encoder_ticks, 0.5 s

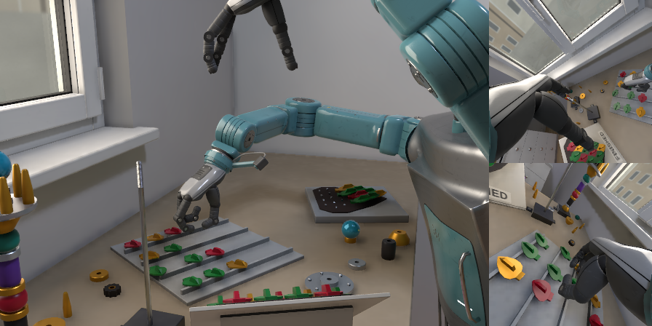R joints 119 41 -94 97 80 -51 28, 661 -111 67, 5 8 -100, 82 57 9, 9, tips 18 30 106, 18 64 108, 6 43 74. L joints 159 16 -80 66 94 -106 52, 561 87 416, 0 0 -100, -100 0 0, 96, tips 15 12 123, 21 -106 124, 4 -106 125. Torso joints 81. Base. Camera 618 846 464, -5 -96 -26, -100 6 -1
3406,2511,981,3154,2959,1468,2363,9,18,30,106,18,64,108,6,43,74,3854,2226,1138,2799,3115,847,2637,96,15,12,123,21,-106,124,4,-106,125,81,0,0,2048

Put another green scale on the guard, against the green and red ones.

3379,2464,946,3111,2890,1504,2429,10,18,29,106,18,64,108,6,43,73,3853,2227,1138,2801,3115,848,2638,96,15,12,123,21,-106,124,4,-106,125,82,0,0,2048
